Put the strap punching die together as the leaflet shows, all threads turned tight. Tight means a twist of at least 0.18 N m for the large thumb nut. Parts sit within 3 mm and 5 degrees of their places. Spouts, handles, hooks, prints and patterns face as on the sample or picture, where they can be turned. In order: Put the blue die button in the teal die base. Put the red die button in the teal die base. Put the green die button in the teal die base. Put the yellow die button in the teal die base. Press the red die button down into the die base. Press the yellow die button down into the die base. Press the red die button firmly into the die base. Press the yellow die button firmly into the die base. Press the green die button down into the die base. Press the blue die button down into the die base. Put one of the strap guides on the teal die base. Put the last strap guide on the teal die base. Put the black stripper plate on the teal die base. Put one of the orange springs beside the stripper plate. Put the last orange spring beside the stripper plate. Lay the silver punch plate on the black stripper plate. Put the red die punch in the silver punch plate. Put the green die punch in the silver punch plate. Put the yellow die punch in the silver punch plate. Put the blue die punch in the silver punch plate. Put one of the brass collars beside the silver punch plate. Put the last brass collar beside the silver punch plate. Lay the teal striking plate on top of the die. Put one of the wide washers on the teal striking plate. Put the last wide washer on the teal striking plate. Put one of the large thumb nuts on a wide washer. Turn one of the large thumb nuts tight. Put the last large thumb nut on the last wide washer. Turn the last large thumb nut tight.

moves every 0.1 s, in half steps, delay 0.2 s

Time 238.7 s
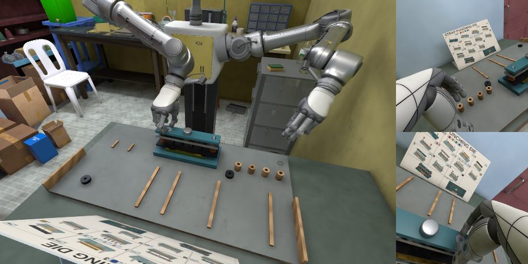C539 R476601380497600496449495414006t517535622i518566624m507547578r489544569e421513442 L575590369467594509541506591050t513482634i525417635m507416636r489457571e639532467

R494482504t500504499m500500497r500500497
R489482504m500500497r500501497
R484484506i500496499
R479490508i500497499r500501499
R477496507
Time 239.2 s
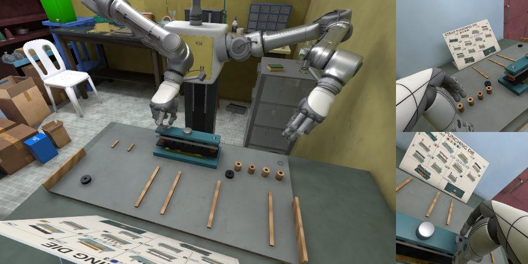C539 R475597381497600496449495414006t517534622i519566623m507547573r489544565e419512443 L575590369467594509541506591050t513482634i525417635m507416636r489457571e639532467

R480500506
R487500505
hold
R496498503
hold
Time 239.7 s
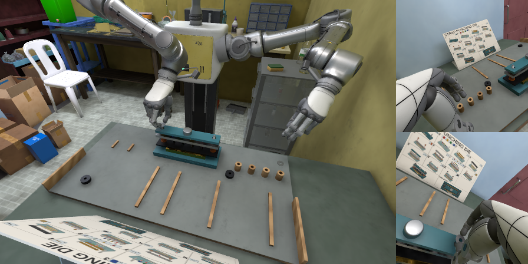C539 R471596382497600495450495414006t517535622i518566624m507547572r489545564e415511445 L575590369467594509541506591050t513482634i525417635m507416636r489457571e639532467

hold
R500500504
R502502505
R502502505
R498502504
hold
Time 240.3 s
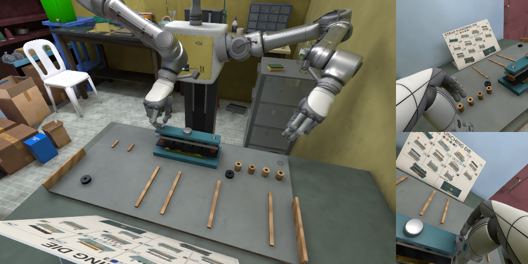C539 R471597382497600496450495414006t517535622i518566624m507547572r489545564e415511445 L575590369467594509541506591050t513482634i525417635m507416636r489457571e639532467

hold
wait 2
R499500502
R498502504
R498504504
R498504504
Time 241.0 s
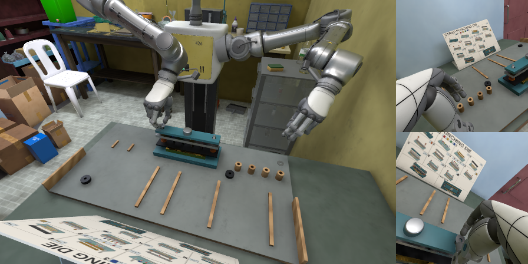C539 R471597382497600496450495414006t517535622i518566624m507547572r489545564e415511445 L575590369467594509541506591050t513482634i525417635m507416636r489457571e639532467

R499504502
R499506502
R499506502
R498504504
R498504504
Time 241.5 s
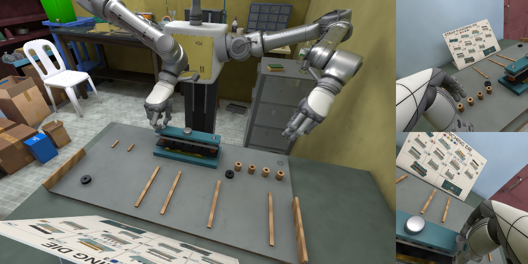C539 R471599382497600496449495414006t517535622i518566624m507547572r489545564e415512444 L575590369467594509541506591050t513482634i525417635m507416636r489457571e639532467

hold
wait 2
Li500498500m500501499
Lt499506501i498491502m499512495
Lt497516501i495481501m498528478
Lt496524499i494475499m499534457
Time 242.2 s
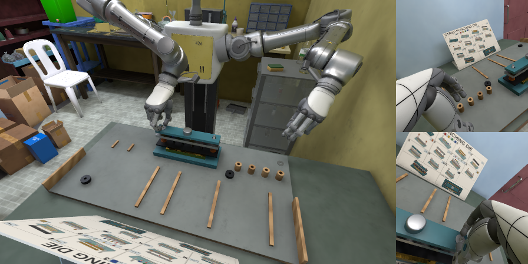C539 R471600382497600496449495414006t517535622i518566624m507547572r489545564e416512444 L575590369467594509541506591050t513482634i525417635m507416635r489457571e639532467

Lt497522498i494480497m501522457
Li495489498m501508469
hold
Lm500501494
hold
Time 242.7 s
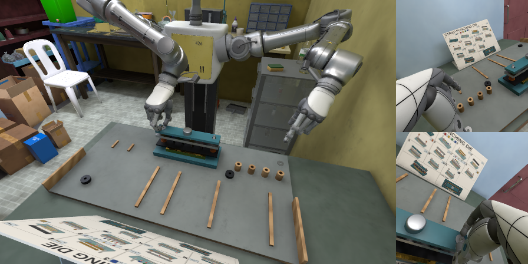C539 R471600382497600496450495414006t517535622i518566624m507547572r489545564e416512444 L575590369467594509541506591073t509509633i518388634m506452587r489457571e639532467

Lt500497501i500505501
Rt500501500i500499500 L499502502499500497500t501493501i500509501
Rt500499500i500501500 L499508502497500496500t501490501i500511501
L499512502497500496500t502489500i500511500
L499514502498500495500t502491500i500510499
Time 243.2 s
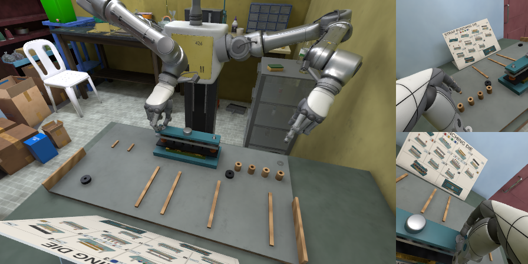C539 R471600382497600496450495414006t517535622i518566624m507547572r489545564e416512444 L575591369468594509541506591066t509506634i516395635m506453581r489457571e639532467

R499492502t499496500i499504500m500500503r500499503 L498520499497500492500t502491498i500511495
R498486504t499494500i499507500m500500506r500499505 L499526497496500489500t502491495i500510492
R486484511499496497500m500500506r500499506 L498530499494500489500t502490492i500510490
R468488521498492495500m500500505 L498532499494500489500t503490490i501509493
R440486534496486489500r500500503 L496534498492498488500t503490492i501510496
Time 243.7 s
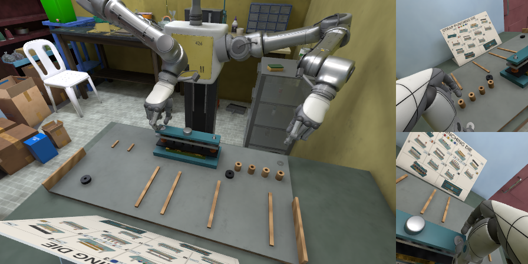C539 R470599382497600496450495414014t516530622i518572624m507547576r489544567e415512444 L575597368474596506542505591041t512490631i516413629m506453581r489457571e639535466

R419484546495482487500e390488561 L497540496493498486500t502490496i500503499
R408480554494480484500e374492580 L497542496493500486500i500503500
R405478557495478482500e372502595 L497540496492500485500t499504504i500502500m500500499
R403480556495478482500 L499538497492500488500t499500503i501509498m501500497r500500498
R403480556494476484500 L499534497494500489500t499505500i500502500m501500500r500499500
